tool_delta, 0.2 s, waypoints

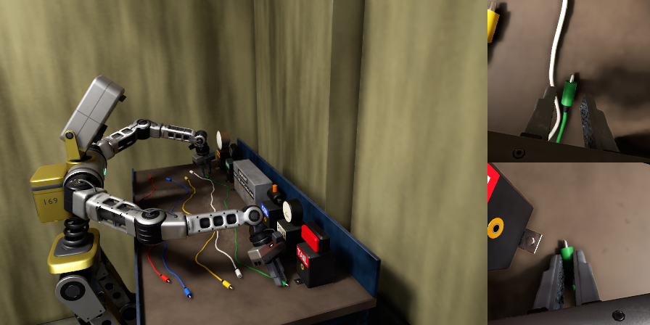R 81 684 897, 38 87 -32, -64 0 -76, 12. L -225 665 1777, 4 98 21, 81 -15 56, 28. Base. Camera 699, -1 33 94, 100 4 0

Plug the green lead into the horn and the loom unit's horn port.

R500500501500500500488 L495503491508514502500 B500500500
